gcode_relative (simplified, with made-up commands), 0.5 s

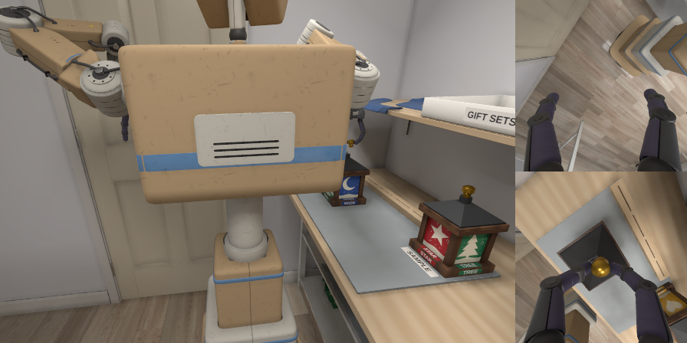R 387 -479 268, 7 -12 -99, -59 -80 5, 24, tips 0 -21 146, 0 19 146. L 273 332 338, -1 0 -100, -72 -70 1, 126, tips 0 75 146, 0 -74 147. Base. Camera -604 41 543, 93 -12 -36, -13 -99 -1

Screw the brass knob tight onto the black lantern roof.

T1 G91 G1 X-5.6 Y14.2 Z-9.8 A4.9 B2.9 C-1.4 S9.0
T2 G91 G1 X0.1 Y-0.9 Z0.2
